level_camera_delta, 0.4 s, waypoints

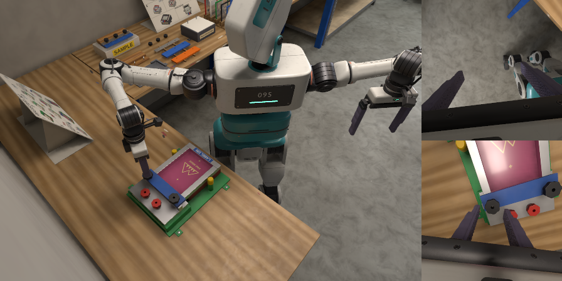R -261 880 646, 0 100 0, 37 0 -93, 53. L 529 738 689, 0 100 0, -100 0 -7, 128. Base. Camera 1026, -2 75 66, 100 2 0

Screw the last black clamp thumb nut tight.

R475436543500498500575 B500500500
